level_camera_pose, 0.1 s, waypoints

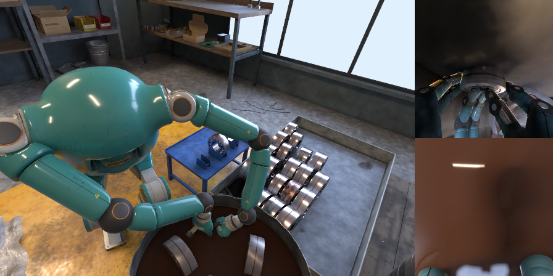R 23 889 487, 2 100 -1, -78 2 63, 7, tips 0 -9 142, 12 16 149, -12 15 148. L 25 905 492, -71 71 -4, 7 1 -100, 72, tips 0 44 145, 12 -44 146, -12 -46 147. Base. Camera 1114, 3 60 80, 100 -5 0
R506722372502600499422502563007t500500500i500500500m500500500 L506726373429571496507501400072t500500500i500500500m500500500 B500500500

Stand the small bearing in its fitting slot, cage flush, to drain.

R504725372500600500462500593078t500463508i500524504m500540503 L507726373430571495508501400057t500453484i500538492m500539491 B499500500
